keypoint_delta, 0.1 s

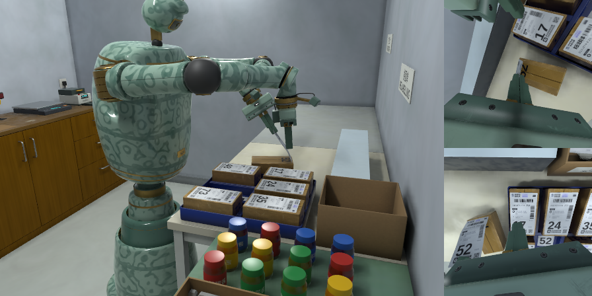R 203 313 1027, 9 100 -1, -13 0 -99, 0. L 173 300 1161, 51 82 -27, -83 55 9, 0. Base. Camera 475, -1 30 95, 100 2 0

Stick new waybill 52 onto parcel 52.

R500500500 L480515502497502499505497499 B500500500
